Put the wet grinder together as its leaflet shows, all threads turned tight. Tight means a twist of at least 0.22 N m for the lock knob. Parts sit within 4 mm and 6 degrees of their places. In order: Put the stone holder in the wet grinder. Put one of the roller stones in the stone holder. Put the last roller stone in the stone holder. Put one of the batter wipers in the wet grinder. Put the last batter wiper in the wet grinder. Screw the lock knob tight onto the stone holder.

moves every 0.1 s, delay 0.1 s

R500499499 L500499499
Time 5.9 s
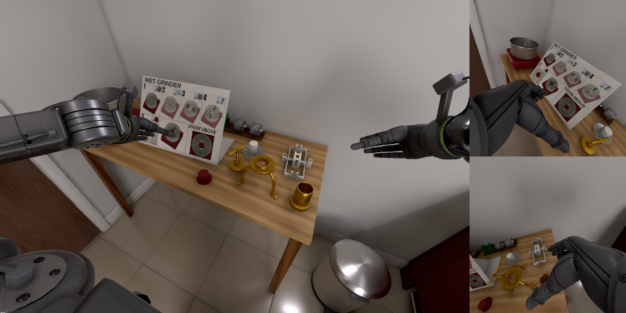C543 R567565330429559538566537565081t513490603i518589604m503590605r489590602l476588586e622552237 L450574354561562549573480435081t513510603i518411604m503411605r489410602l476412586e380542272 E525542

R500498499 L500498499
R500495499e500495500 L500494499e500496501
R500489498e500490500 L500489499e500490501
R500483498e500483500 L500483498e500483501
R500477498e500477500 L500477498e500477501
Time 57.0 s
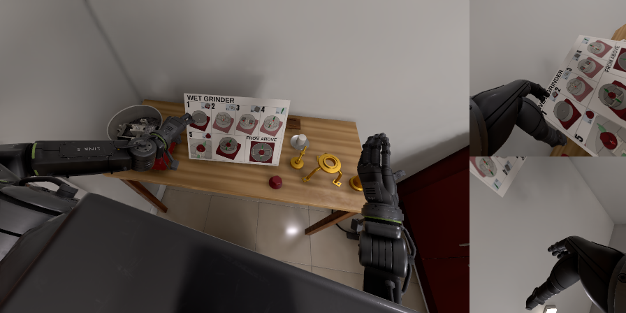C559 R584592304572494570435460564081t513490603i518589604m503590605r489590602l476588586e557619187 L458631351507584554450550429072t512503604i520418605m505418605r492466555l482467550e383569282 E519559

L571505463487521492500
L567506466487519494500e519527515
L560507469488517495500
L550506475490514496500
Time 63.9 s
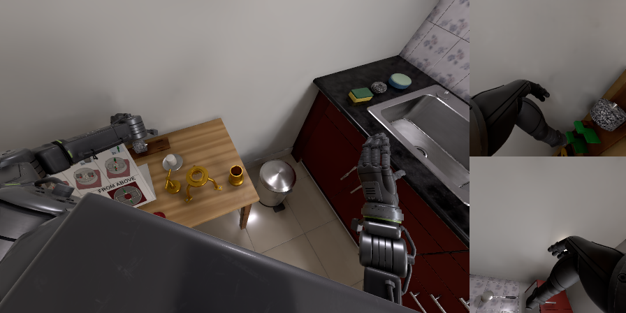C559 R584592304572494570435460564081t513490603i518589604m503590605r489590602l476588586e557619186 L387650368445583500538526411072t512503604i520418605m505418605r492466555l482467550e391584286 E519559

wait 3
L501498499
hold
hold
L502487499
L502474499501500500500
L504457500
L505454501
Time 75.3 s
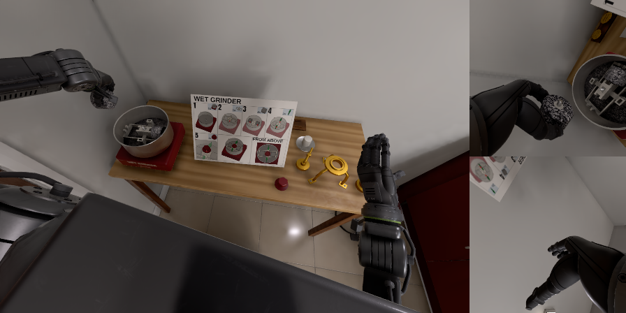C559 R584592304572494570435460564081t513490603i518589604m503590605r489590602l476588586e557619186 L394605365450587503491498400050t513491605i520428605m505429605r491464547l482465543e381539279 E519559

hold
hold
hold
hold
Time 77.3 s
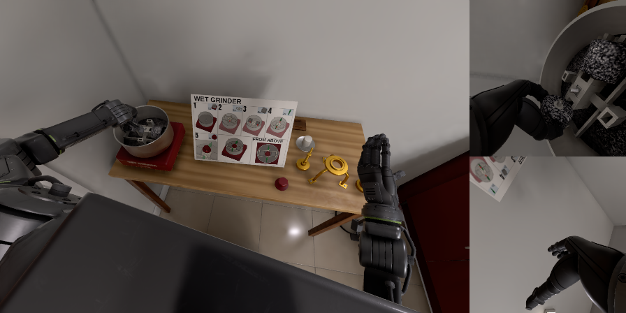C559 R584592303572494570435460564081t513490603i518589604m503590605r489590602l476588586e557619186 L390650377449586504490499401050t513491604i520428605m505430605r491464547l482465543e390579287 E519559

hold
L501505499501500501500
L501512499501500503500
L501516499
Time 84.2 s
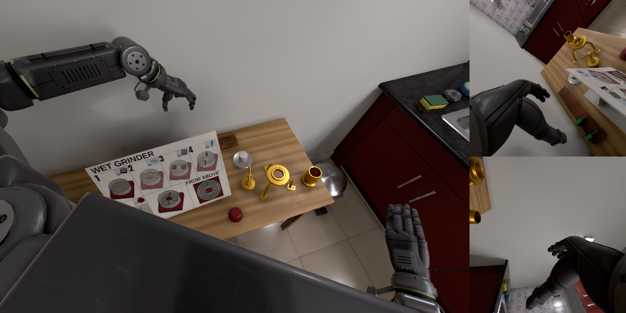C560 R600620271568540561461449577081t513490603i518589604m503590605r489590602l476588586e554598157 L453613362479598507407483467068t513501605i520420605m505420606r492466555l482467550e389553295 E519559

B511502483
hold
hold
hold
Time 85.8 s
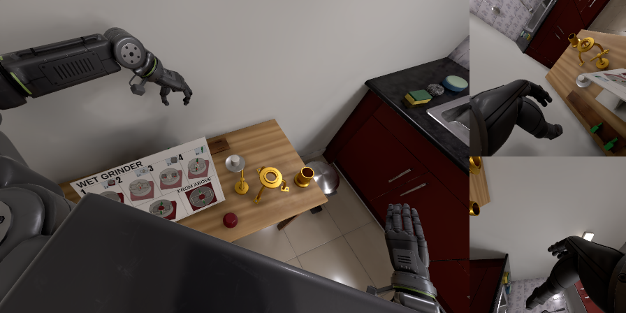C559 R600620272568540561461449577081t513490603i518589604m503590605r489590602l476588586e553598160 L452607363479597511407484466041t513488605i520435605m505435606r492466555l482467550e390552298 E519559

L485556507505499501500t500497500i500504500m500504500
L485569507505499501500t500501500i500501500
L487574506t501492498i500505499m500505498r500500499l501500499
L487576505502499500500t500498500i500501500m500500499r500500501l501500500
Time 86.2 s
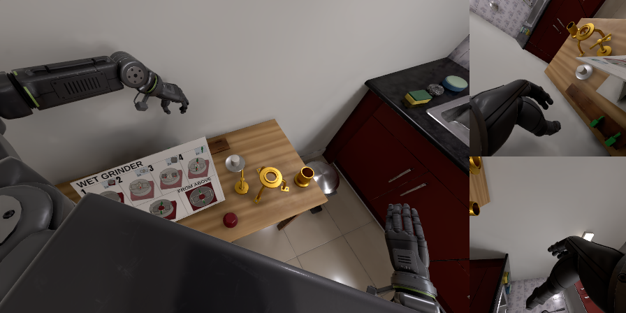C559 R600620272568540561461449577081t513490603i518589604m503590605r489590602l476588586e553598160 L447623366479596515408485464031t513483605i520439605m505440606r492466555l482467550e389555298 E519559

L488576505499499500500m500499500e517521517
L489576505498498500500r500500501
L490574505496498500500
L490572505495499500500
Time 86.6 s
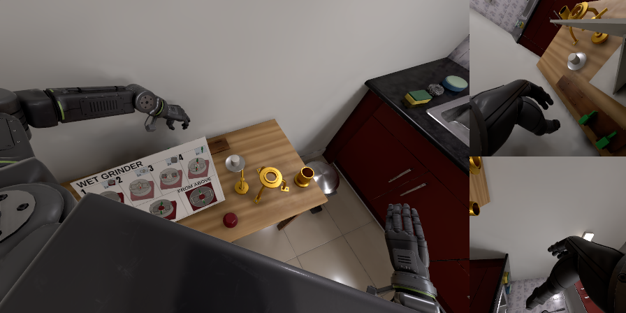C559 R600620272568540561461449577081t513490603i518589604m503590605r489590602l476588586e553598160 L443647368479597514408485463028t513481605i520440605m505440605r492466556l482467550e394561302 E519559

L492563504495499500500
L494553503496499500500
L497540501497499500500
L498528500
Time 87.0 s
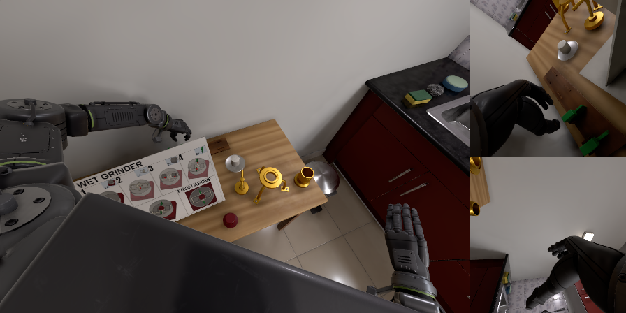C559 R600620272568540561461449577081t513490603i518589604m503590605r489590602l476588586e553598160 L441667369479597508409483463028t513481605i520440605m505440605r492466556l482467550e402573307 E519559

L499516499
L500507499
hold
hold
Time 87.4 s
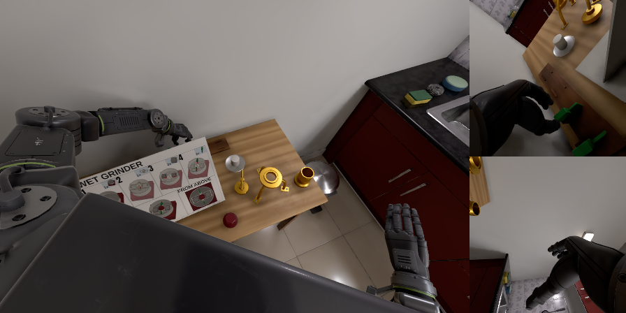C559 R600620272568540561461449577081t513490603i518589604m503590605r489590602l476588586e553598160 L440673369479598507409483463028t513481605i520440605m505440605r492466556l482467550e406578308 E519559

hold
L500509499500499500500
L499518500
L498523499
L498521499500499501500
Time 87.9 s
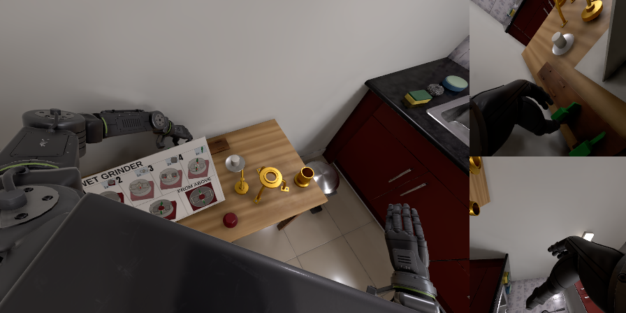C559 R600620272568540561461449577081t513490603i518589604m503590605r489590602l476588586e553598160 L440676369479598506409483462028t513481605i520440605m505440605r492466556l482467550e407580308 E519559

L498514499
hold
hold
hold
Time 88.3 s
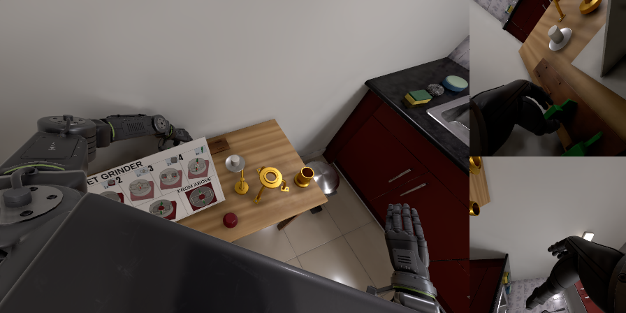C559 R600620272568540561461449577081t513490603i518589604m503590605r489590602l476588586e553598160 L440681369478597506409482462028t513481605i520440605m505440605r492466556l482467550e410584307 E519559

hold
Lt500494500i500505500m500505500
hold
Lt500494500i500506500m500505500
Lt500495500i500506500m500505500
Lt500495500i500506500m500505500
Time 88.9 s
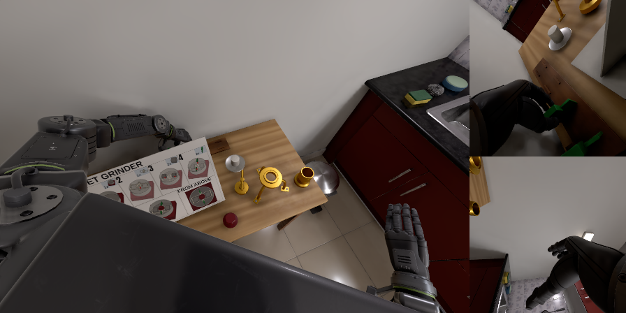C559 R600620272568540561461449577081t513490603i518589604m503590605r489590602l476588586e553598160 L440681369478597506409482462018t513476605i520445605m505445605r492466556l482467550e410584308 E519559

Lt500495500i500506500m500505500
Li500506500m500505500
Lt500497499i500502499m500501499
Lt501490497i499504498m500503498r500500499l500500499
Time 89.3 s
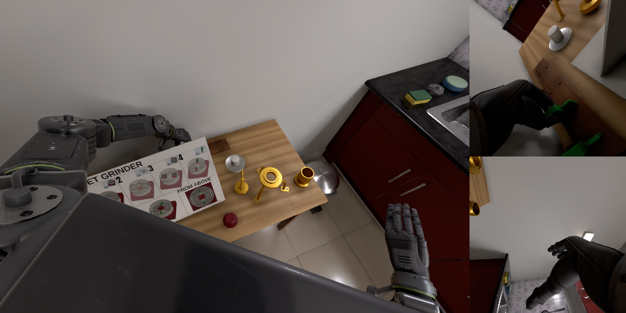C559 R600620272568540561461449577081t513490603i518589604m503590605r489590602l476588586e553598160 L440681369478597506409482462010t513473605i520451606m505450606r492466556l482467550e410584308 E519559

Lt502483494i498506497m500506497r500500497l500500498
Lt502480492i498509496m499508496
Ll500500498
L500495499t502482493i498511496m499509496r500500498l501500498
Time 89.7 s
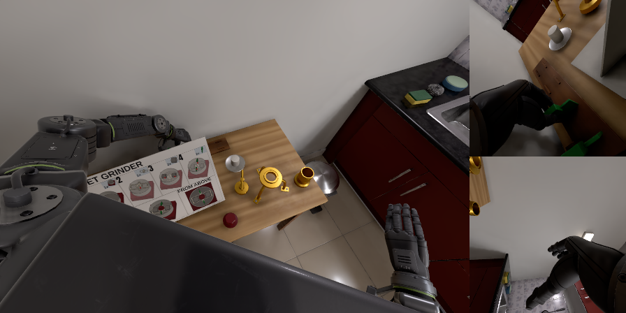C559 R600620272568540561461449577081t513490603i518589604m503590605r489590602l476588586e553598160 L440681369478597506409482462008t513471604i520450605m506450605r492466554l482467548e410584308 E519559

L500489499r500500498
L500479498501500499500r500500498l500500498e487481501
L500468498502500498500
L500457496504501497500r500500498l500500498
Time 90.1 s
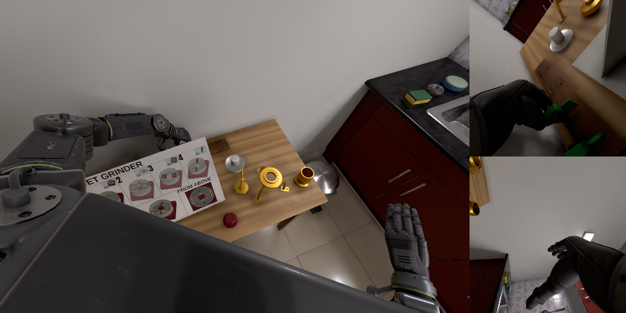C559 R600620272568540561461449577081t513490603i518589604m503590605r489590602l476588586e553598160 L440678369478597506409482462008t513470604i520450605m505450605r492466552l483467546e408582308 E519559

L501446495506501495500
L502436492508502494500
L504428488510502492500r500499498l500499499
L506422483510503491500
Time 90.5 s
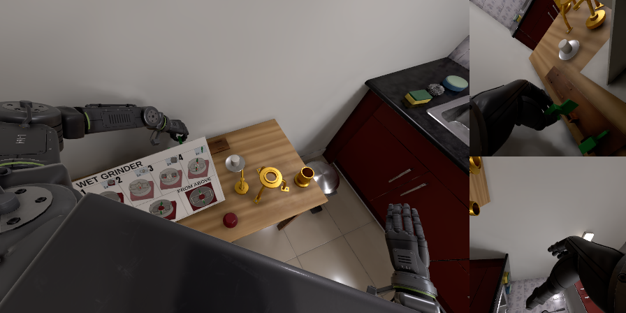C559 R600620272568540561461449577081t513490603i518589604m503590605r489590602l476588586e553598160 L440663368482598512408488462008t513470604i520450606m505450605r492467550l482467545e399571304 E519559

L509420479510503491500
L512420475509503491500
L514422471508504491500
L517424467507504490500r500499499l500499499
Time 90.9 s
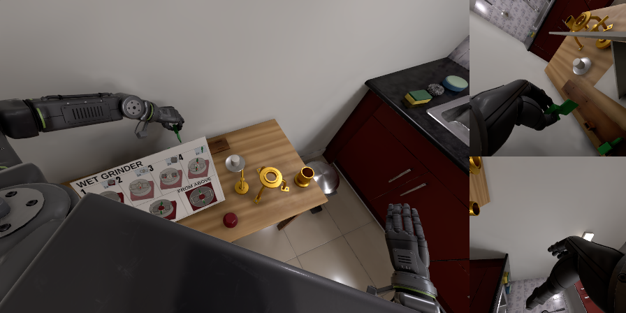C559 R600620272568540561461449577081t513490603i518589604m503590605r489590602l476588586e553598160 L442638363492597524407501464008t513470604i520450606m505450605r492466548l482466544e387560293 E519559

L519427464505504490500
L523430461504504489500
L526433458502504489500
L531437455500504489500
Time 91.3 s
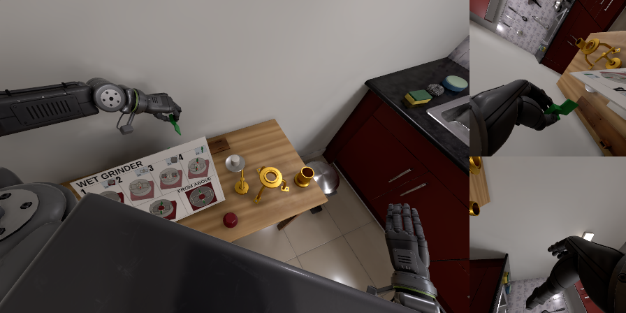C559 R600620272568540561461449577081t513490603i518589604m503590605r489590602l476588586e553598160 L448615353503595531406513468008t513470604i520450606m505450605r492465547l482465543e380552281 E519559

L535441453498505488500e491493474
L542449453496505488500e495498484
L550458454494505488500
L558476458492504489500
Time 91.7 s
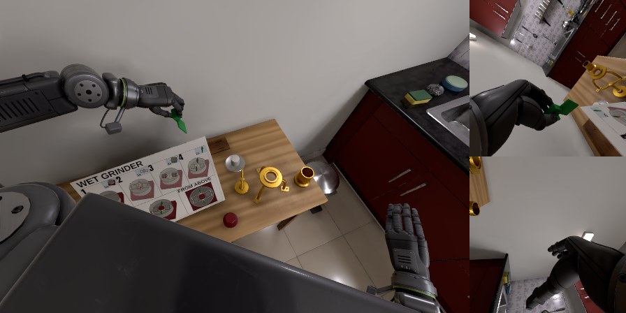C559 R600620272568540561461449577081t513490603i518589604m503590605r489590602l476588586e553598160 L459596339515594530407524472008t513470604i520450606m505450605r492465547l482465543e377548271 E519559

L563499466491504490500
L561525476491503491500
L553547486491503491500
L541562492493503492500
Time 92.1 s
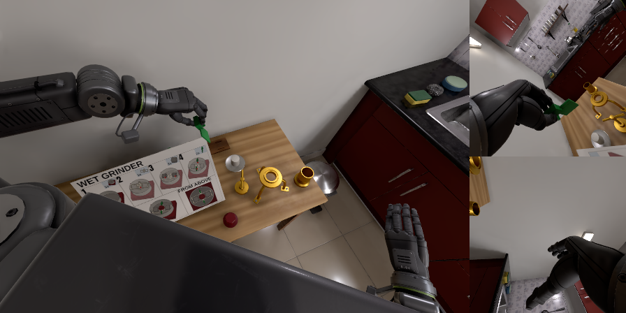C559 R600620272568540561461449577081t513490603i518589604m503590605r489590602l476588586e553598160 L477593328527594522409532473008t513470604i520450606m505450605r492465547l482465543e379550280 E519559

L528569496495503492500
L517566496496503493500
L509555497
L504541497499501497500
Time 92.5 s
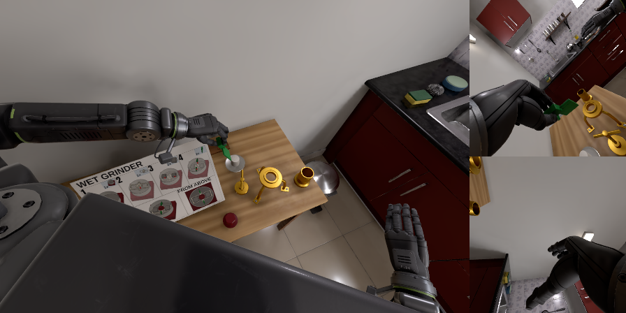C559 R600620272568540561461449577081t513490603i518589604m503590605r489590602l476588586e553598160 L489613326536592514412538473008t513470604i520450606m505450605r492465547l482465543e386558291 E519559

L502526498499501498500t501483494r499499499
L501516499
L501511499500500499500
L500510499500500499500
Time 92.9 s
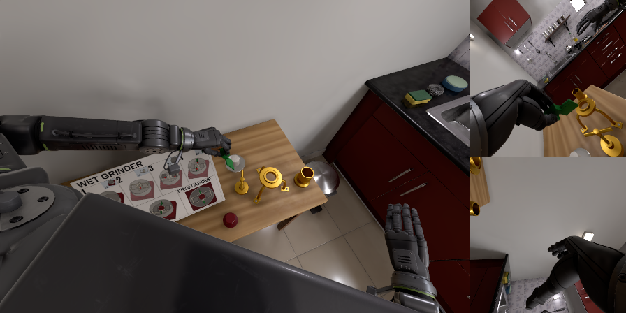C559 R600620272568540561461449577081t513490603i518589604m503590605r489590602l476588586e553598160 L490623326539591512413541474008t512471604i520451605m505450605r491464547l482465543e388563294 E519559

L500509499
L500508500500500499500
L500508500
L500507500
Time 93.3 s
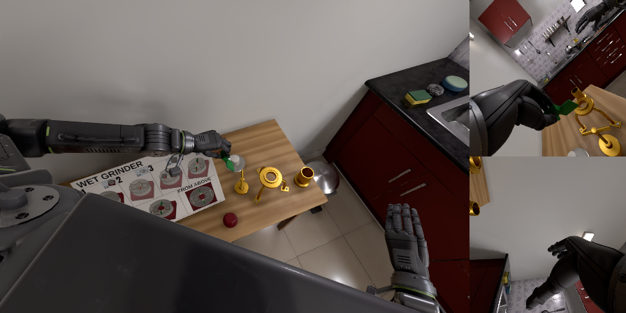C559 R600620272568540561461449577081t513490603i518589604m503590605r489590602l476588586e553598160 L490626325540591512413542474008t512471605i520451605m505450605r491464547l482465543e388565294 E519559

hold
hold
hold
hold
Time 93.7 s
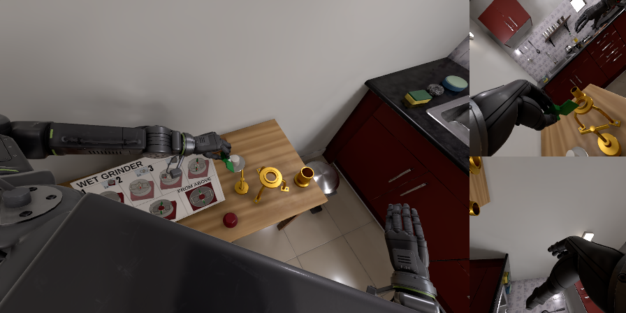C559 R600620272568540561461449577081t513490603i518589604m503590605r489590602l476588586e553598160 L490628326540591512413542474008t512471605i520451605m505450605r491464547l482465543e389567294 E519559

B500499502
B501498510
B503495521
L501500499 B505492533
B506489543
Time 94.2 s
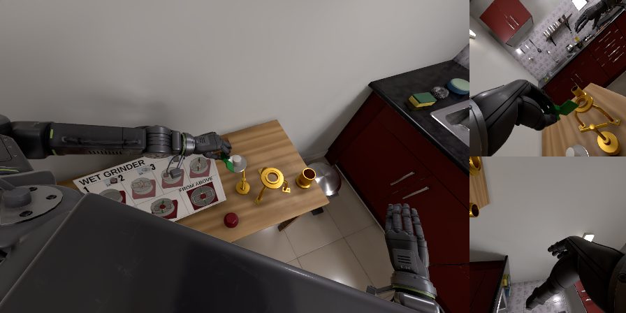C559 R600620272568540561461449577081t513490603i518589604m503590605r489590602l476588586e554598160 L490628326540591512413542474008t512471605i520451605m505450605r491464547l482465543e389567294 E519559

B507487553
B508485561
B510484568
B511482574
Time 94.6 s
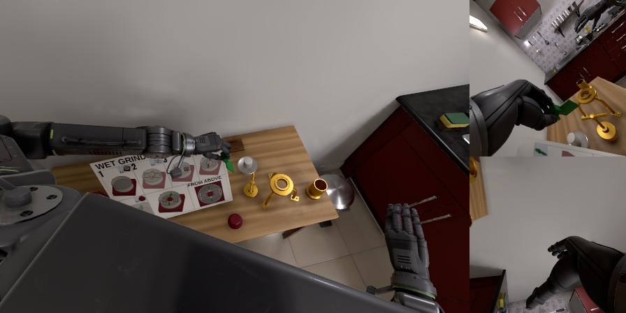C559 R600620272568540561461449577081t513490603i518589604m503590605r489590602l476588586e553598160 L490628326540591512413542474008t512471605i520451605m505450605r491464547l482465543e389567294 E519559

B511481579
B511481582
B512481582
B512480582
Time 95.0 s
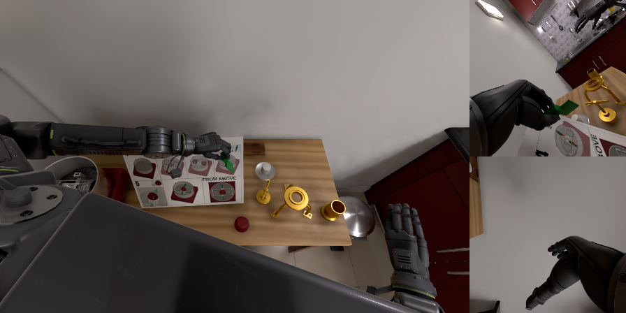C559 R600620272568540561461449577081t513490603i518589604m503590605r489590602l476588586e553598160 L490628326540591512413542474008t512471605i520451605m505450605r491464547l482465543e388567294 E519559

B512481580
Lt503482493 B511482576
B510483571
B509484564
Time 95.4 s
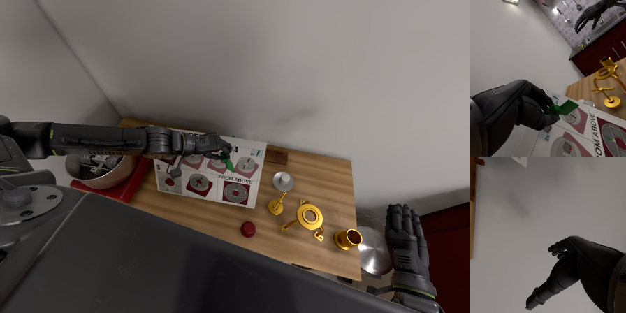C559 R599620272568540561461449577081t513490603i518589604m503590605r489590602l476588586e553598160 L490628326540591512413542474008t512471605i520451605m505450605r491464547l482465543e388567294 E519559

B508487556
B506489547
B505491537
B503493526
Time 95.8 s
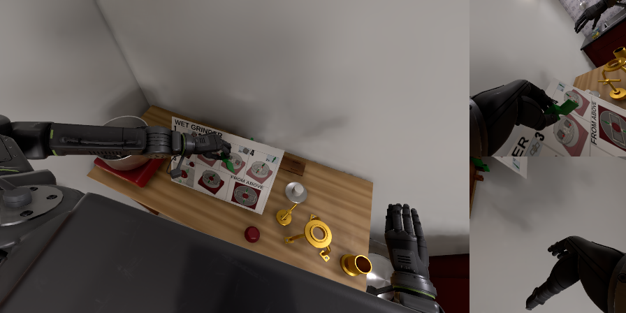C559 R599621272568540561461449577081t513490603i518589604m503590605r489590602l476588586e553598160 L490628326540591512413542474008t513471604i520451605m505450605r491464547l482465543e388567294 E519559

B502497515
hold
hold
hold
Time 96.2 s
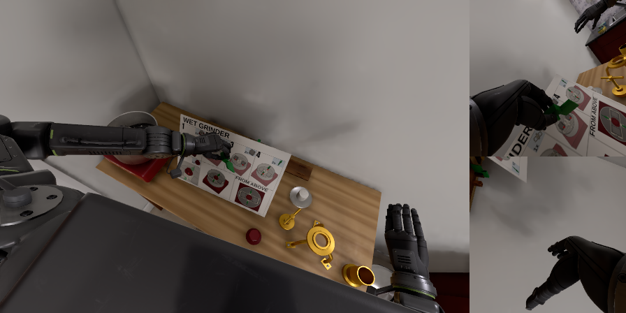C559 R599621272568540561461449577081t513490603i518589604m503590605r489590602l476588586e553598160 L490628326540591512413542474008t513471604i520451605m505450605r491464547l482465543e388567294 E519559

hold
hold
L497498499500495501500
L491496500499489502500
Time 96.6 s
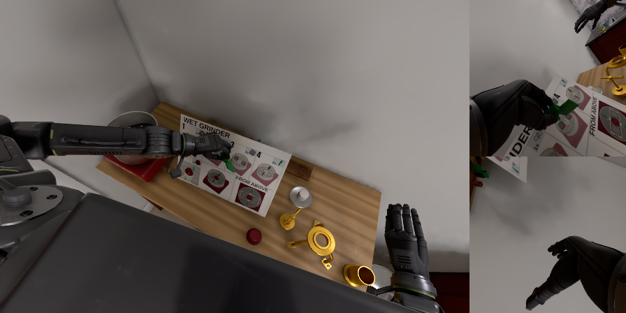C559 R600620272568540561461449577081t513490603i518589604m503590605r489590602l476588586e553598160 L490628326540591512413542474008t513471604i520451605m505450605r491464547l482465543e389567294 E519559

L482495501499481503500
L474495503499474504500
L468495505499468505500
L464495507498463505500
